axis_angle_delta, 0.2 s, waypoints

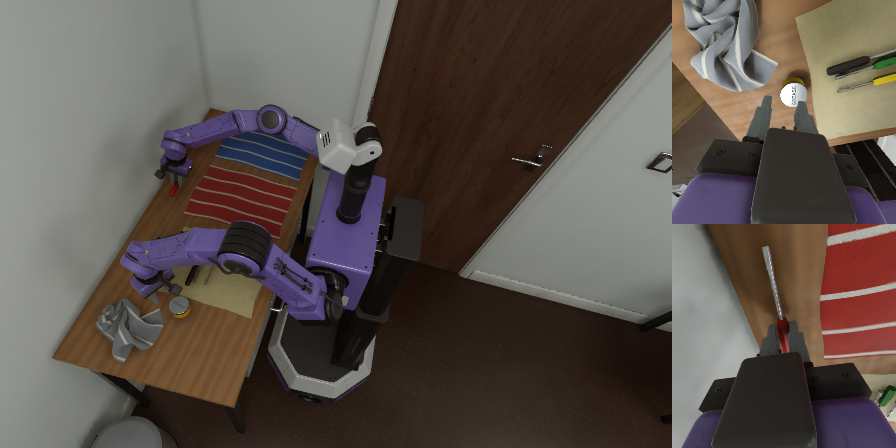R 682 -211 167, 14 0 -99, -99 2 -14, 17. L 517 248 250, 0 0 -100, -50 -87 0, 35. Base. Camera 81 652 1365, 0 -58 -82, -97 -19 14

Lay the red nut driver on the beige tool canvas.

right position: -2.1 1.7 1.3; rotation: -0.08 1.00 0.00 0.7; gripper: 1.1
left position: 0.6 0.3 0.1; rotation: 0.00 0.01 1.00 2.0
base: 0.0 0.0 0.0
